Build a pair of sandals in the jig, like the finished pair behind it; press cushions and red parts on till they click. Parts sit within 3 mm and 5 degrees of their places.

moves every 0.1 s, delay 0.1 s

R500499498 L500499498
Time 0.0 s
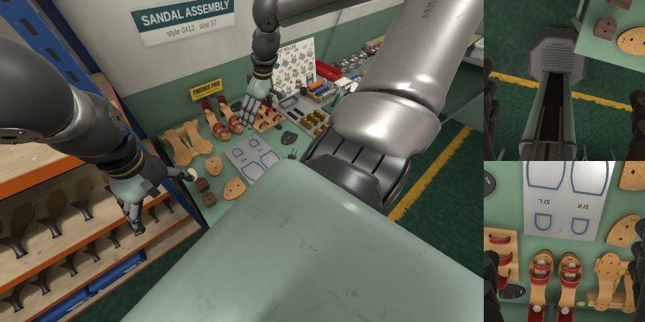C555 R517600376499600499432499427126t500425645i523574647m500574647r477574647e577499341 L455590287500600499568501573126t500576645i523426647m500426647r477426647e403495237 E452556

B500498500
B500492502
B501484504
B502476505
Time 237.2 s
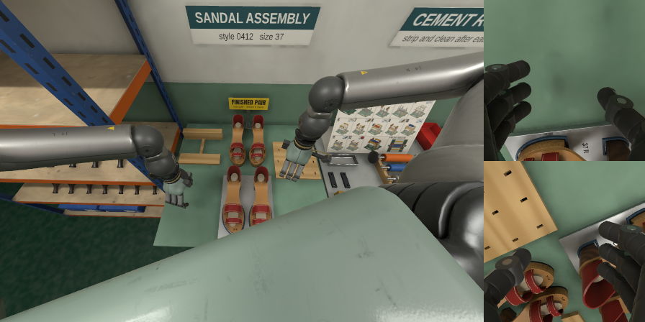C557 R549633329500600500462500408066t500457645i523541647m500542647r477541647e615535319 L445651310499600500528500596065t500542645i523459646m500459647r477459647e385547285 E481558

R502503499
hold
hold
hold
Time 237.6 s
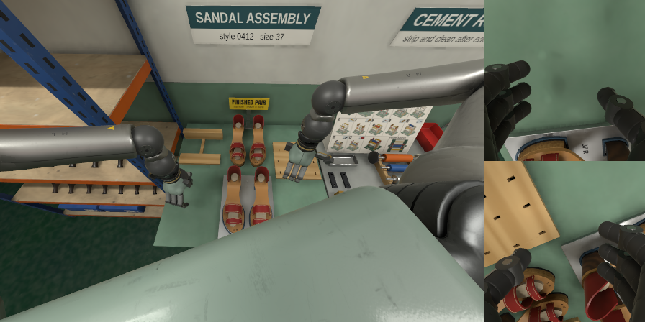C557 R551634329500600500463500407066t500457645i523541647m500542647r477541647e618537317 L446651310499600500528500596065t500542645i523459646m500459647r477459647e385547284 E481558

hold
hold
hold
hold
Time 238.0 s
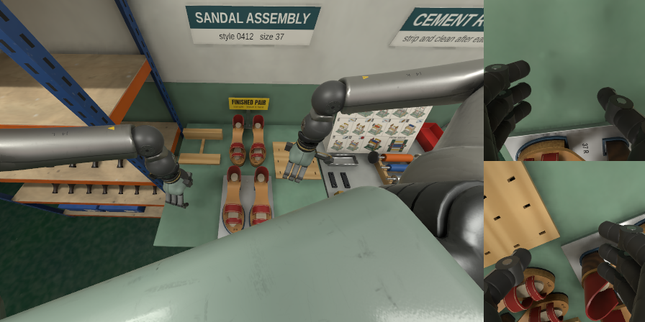C557 R551634329500600500463500407066t500457645i523541647m500542647r477541647e617537317 L446651310499600500528500596065t500542645i523459646m500459647r477459647e385547285 E481558

hold
hold
hold
hold
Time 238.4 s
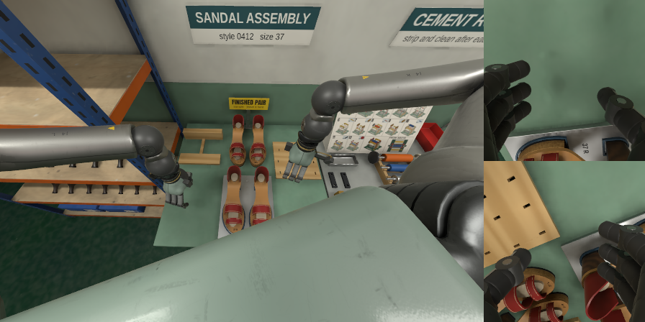C557 R551634329500600500463500407066t500457645i523541647m500542647r477541647e618537317 L446651310499600500528500596065t500542645i523459646m500459647r477459647e385547285 E481558

hold
hold
hold
hold
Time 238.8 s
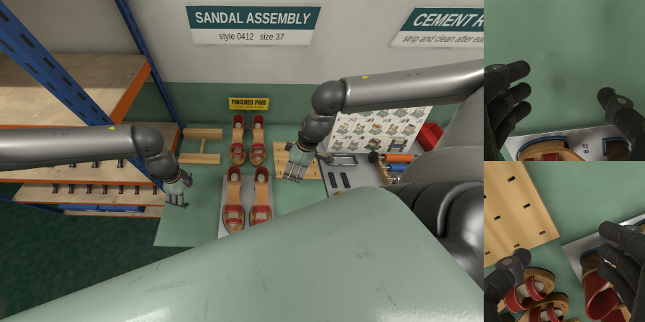C557 R551634329500600500463500407066t500457645i523541647m500542647r477541647e617537317 L446651310499600500528500596065t500542645i523459646m500459647r477459647e385547285 E481558

done
